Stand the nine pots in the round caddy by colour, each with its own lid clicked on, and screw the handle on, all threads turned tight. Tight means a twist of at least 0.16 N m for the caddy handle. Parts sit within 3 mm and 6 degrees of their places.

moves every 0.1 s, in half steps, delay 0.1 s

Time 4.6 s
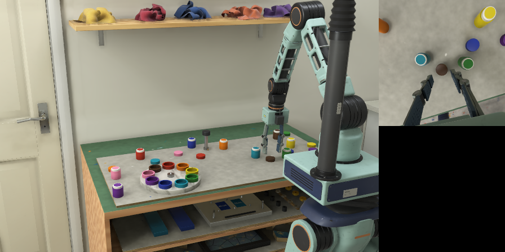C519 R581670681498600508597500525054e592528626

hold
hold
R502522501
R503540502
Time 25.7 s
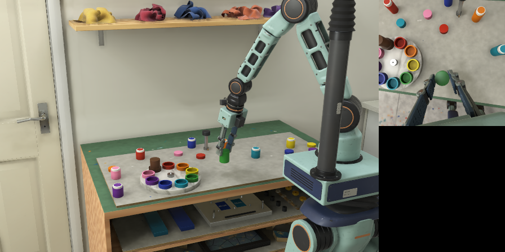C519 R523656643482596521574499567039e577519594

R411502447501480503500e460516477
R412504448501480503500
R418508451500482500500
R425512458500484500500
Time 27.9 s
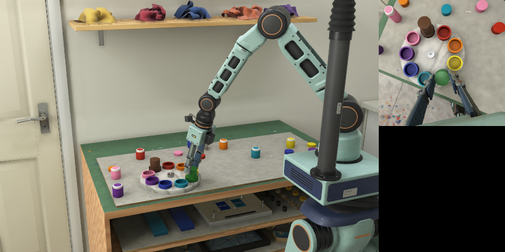C519 R493666625477596517558500582039e558530589

R500500500500500500508
hold
hold
R500496500
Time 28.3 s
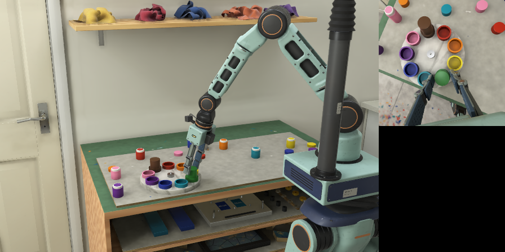C519 R493666625477596517558500581047e558530589

R500478500
R503456502
R515438510500502500500
R531434522499504497506
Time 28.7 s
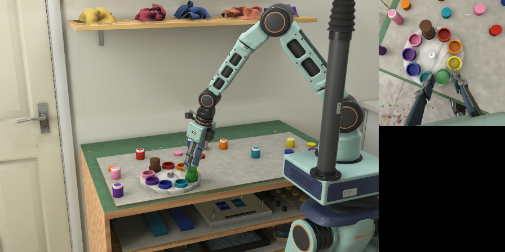C519 R493662625477596517558500582047e561528588

R554450538498506496500
R574470551496510495500
R586484559496512495500
R589488561498512496500
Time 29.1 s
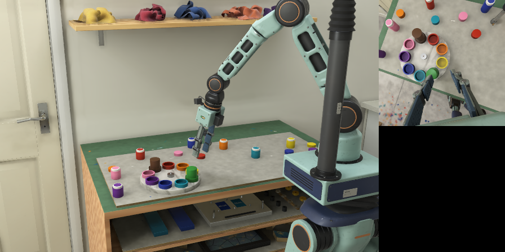C519 R505651633479596516562500579053e572521590

R593492563496512495500
R593494563496510495500
R591496562496510495500
R591496562496512495500
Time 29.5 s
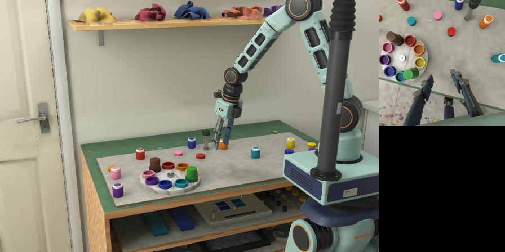C519 R525649646483597515568500573053e582517595

R593500563496512495500
R593502563498512496500
R590504563498512496500
R591506562496512495500
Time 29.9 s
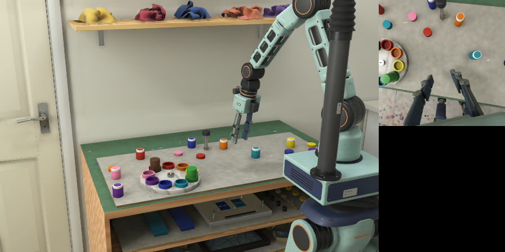C519 R545648660487598514574500567053e589516600

R591508562496512495500
R590508563498510496500
R593512563496510495500
R590514563496512495500e508518543
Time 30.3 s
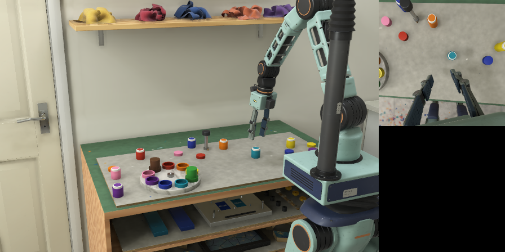C519 R566650674491599511580500560053e594518608

R590516563498512496500e509522546
R589516561498512496500e514524549
R591518562495512497500e518528554
R590522563497510498500e519532557
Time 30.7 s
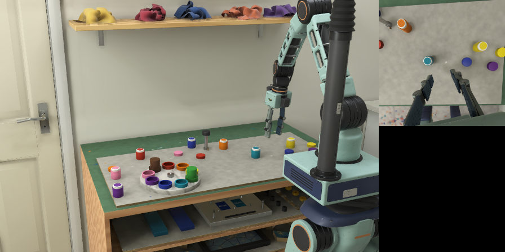C519 R586653688494599509585500553053e597523619

R588524562498510496500e522534556
R589524561498512496500e525538558
R588526560497512498500
R588528560497510498500
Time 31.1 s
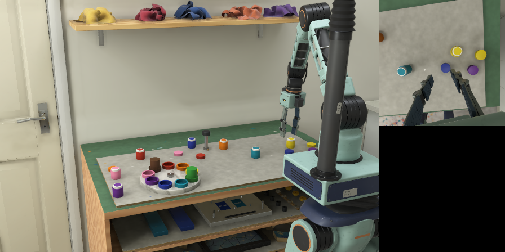C519 R606658702497600505589500546053e602531632

R587530561498510496500
R587532561498510496500
R583536556497510498500
R574538551497510498500
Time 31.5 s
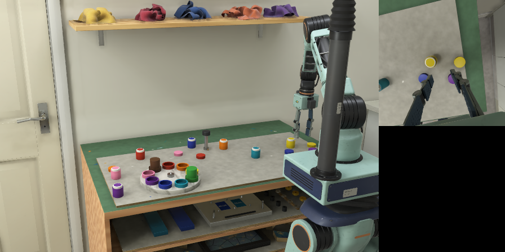C519 R625665715499600502592500539053e609543645

R552534537
R531528522501504498500
R513514510
R503504502
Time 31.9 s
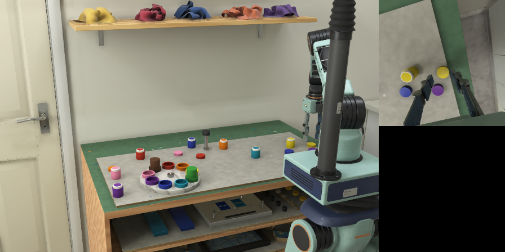C519 R638672723500600500594500534053e616555653

hold
hold
R498516499
R498532499
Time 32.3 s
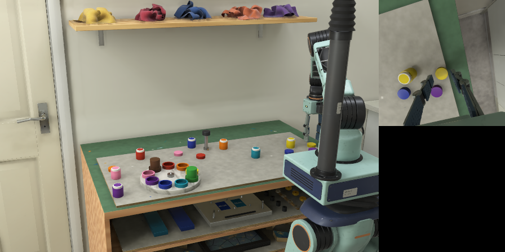C519 R638673723500600500594500534053e616555653

R498530499
R500518500500500500472
R500508500
R500504500
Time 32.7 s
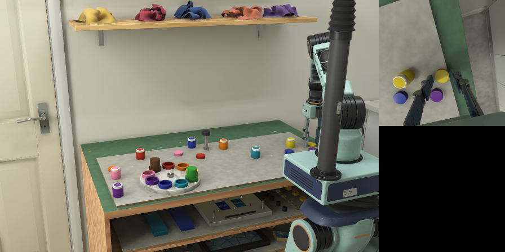C519 R638678723500600500594500533053e616558655

hold
R500502500
hold
hold
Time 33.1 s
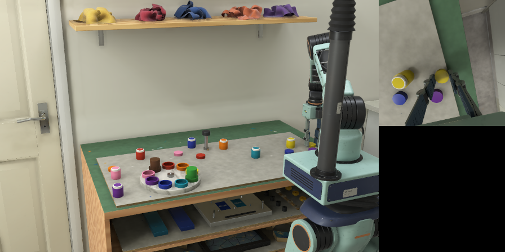C519 R638679723500600500594500533040e616558655

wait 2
R493478500
R482454498
R458434495
R433432494
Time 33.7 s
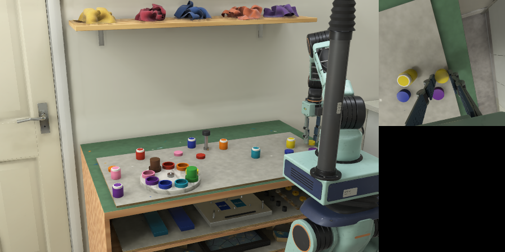C519 R636674723500600501594500534040e615555653

R412444494
R408466492
R428490495
R453506496e471504498
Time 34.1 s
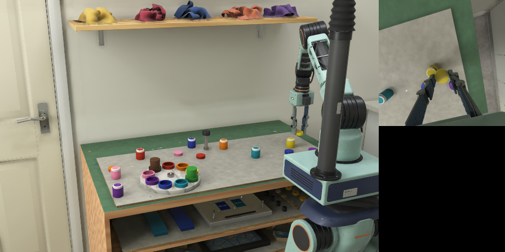C519 R619662722500600501594499534040e605547647

R478510498
hold
hold
hold
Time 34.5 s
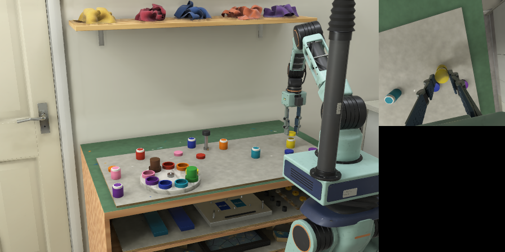C519 R612663721500600500594500534040e602547647

R500514500
R502526501
R502526501
R500520500
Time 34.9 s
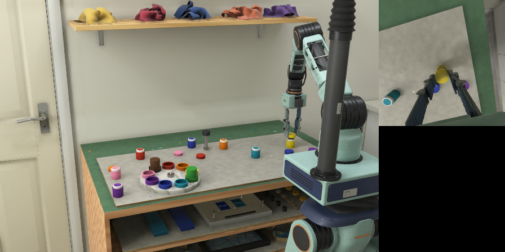C519 R612666721500600500594500534040e602548648

R500520500
R500526500
R500528500
R500536500
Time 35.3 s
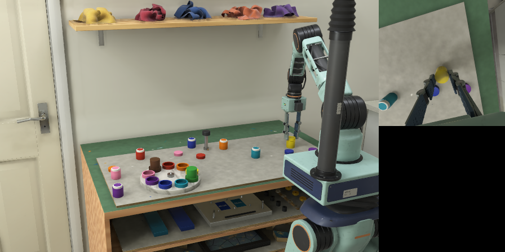C519 R612669721500600501594500534040e602550649

R500536500
hold
R501526498
hold
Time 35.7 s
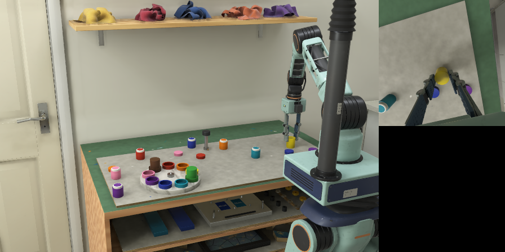C519 R612671721500600501594500534040e602551650

R501520498
R499502497
R494480494
R474456481
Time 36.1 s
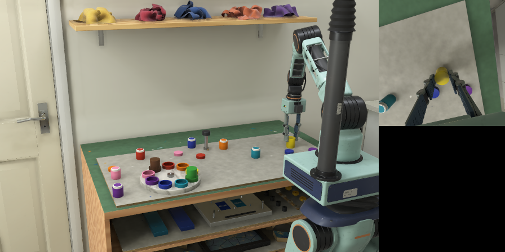C519 R612671721500600501594500533039e602551650

R454440469
R433452453500498500500
R419468445
R412478440498498499500
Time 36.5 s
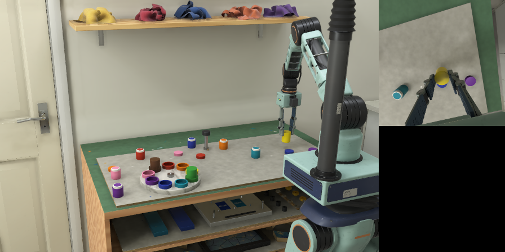C519 R603661715500600501594500534039e597542642

R409480438
R409482438500498500500
R411484439
R411486439497498501500
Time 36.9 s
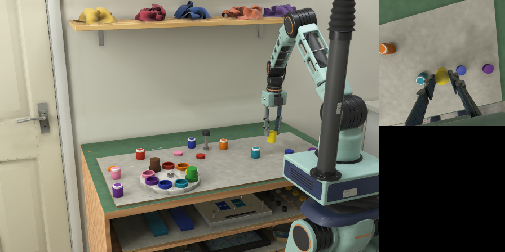C519 R583657701500600501594499535039e588534631

R411488439497498501500
R411488439500498500500
R412490438500498500500e464488456
R407492437499498502500e463492458
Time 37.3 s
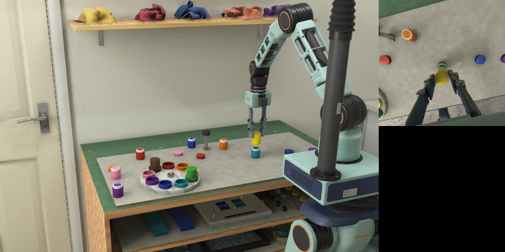C519 R563654688500600501593499537039e581529621

R407496437499498502500
R410498441500498500500
R411500439500498500500
R407502437499498502500
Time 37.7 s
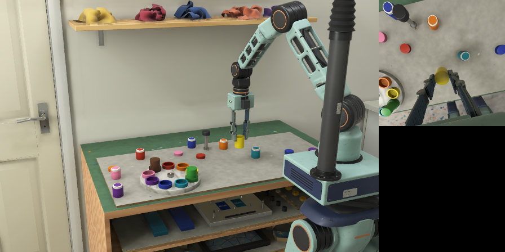C519 R543653674500600501593499538039e573528612

R409504438499496502500
R411506439
R409508438500498500500
R408508440
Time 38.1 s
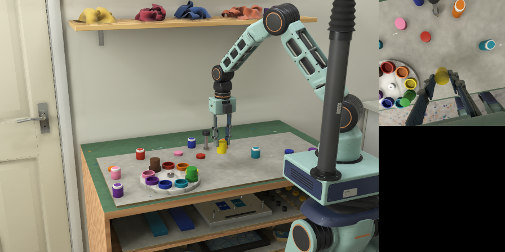C519 R522654660500600501592500540039e566530606

R411510439500498500500
R414516441
R421520446501498503500
R442522461
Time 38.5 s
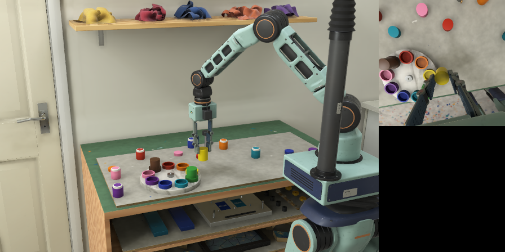C519 R502656647501600501591499541039e556535600

R465520476
R485514490
hold
hold
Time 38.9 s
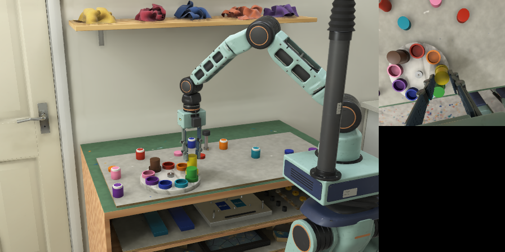C519 R493661641500600501591500541039e551539598

hold
hold
hold
R501506498
R502514497
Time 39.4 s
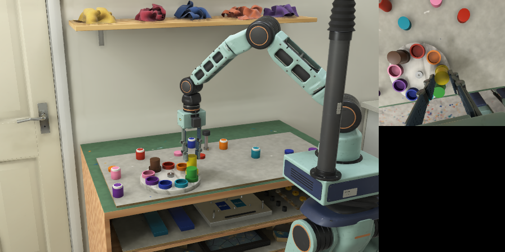C519 R493661641499600501591500541039e551539598

R502518497
R500518500
R500520500
R500520500
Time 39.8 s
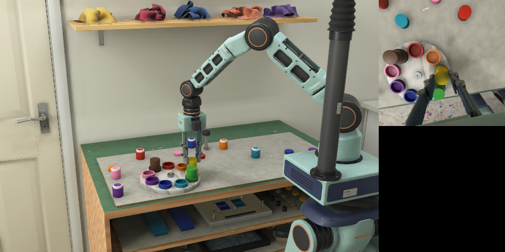C519 R494665640499600501591500541039e550541599

R500514500
hold
hold
R500502500501500498510
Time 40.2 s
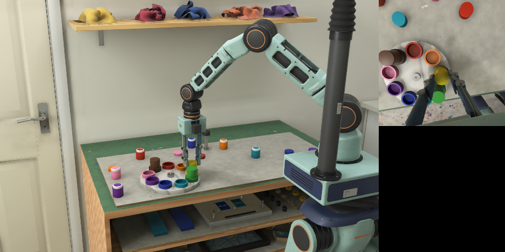C519 R494667640499600501591500541039e549542600

R500502500501500498507
hold
hold
R500488500
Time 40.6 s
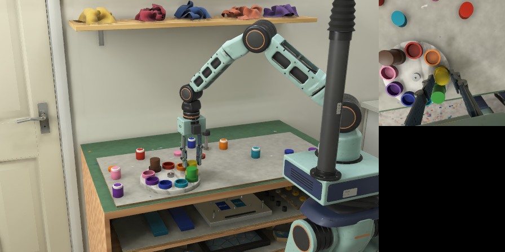C519 R494667640500600501591499541047e549542599

R500466500
R507446504
R521432511
R544436520498500499507
